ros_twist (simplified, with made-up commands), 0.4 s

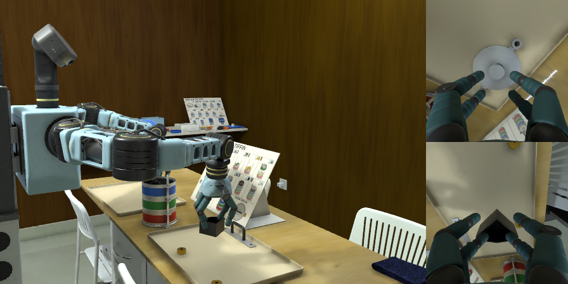R 416 -365 131, 3 12 -99, -97 26 0, 52, tips 19 -34 131, 19 34 131, -19 23 130, -19 -23 130. L 530 256 84, 0 0 -100, 84 54 0, 40, tips 19 28 131, 19 -28 131, -19 -28 131, -19 28 131. Base. Camera -167 -1255 524, 54 83 -16, 84 -54 1

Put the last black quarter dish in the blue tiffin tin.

right_twist: {linear: {x: 0.008, y: 0.121, z: 0.055}, angular: {x: -0.02, y: 0.00, z: 1.34}}
right_gripper: {position: 0.052}
right_thumb: {thumb_x: 0.000, thumb_y: 0.000, thumb_z: 0.000}
right_index: {index_x: 0.000, index_y: 0.000, index_z: 0.000}
right_middle: {middle_x: 0.000, middle_y: 0.000, middle_z: 0.000}
right_ring: {ring_x: 0.000, ring_y: 0.000, ring_z: 0.000}
left_twist: {linear: {x: 0.000, y: 0.000, z: 0.000}, angular: {x: 0.00, y: 0.00, z: 0.00}}
left_gripper: {position: 0.040}
left_thumb: {thumb_x: 0.000, thumb_y: 0.000, thumb_z: 0.000}
left_index: {index_x: 0.000, index_y: 0.000, index_z: 0.000}
left_middle: {middle_x: 0.000, middle_y: 0.000, middle_z: 0.000}
left_ring: {ring_x: 0.000, ring_y: 0.000, ring_z: 0.000}
cmd_vel: {linear: {x: 0.000, y: 0.000}, angular: {z: 0.000}}
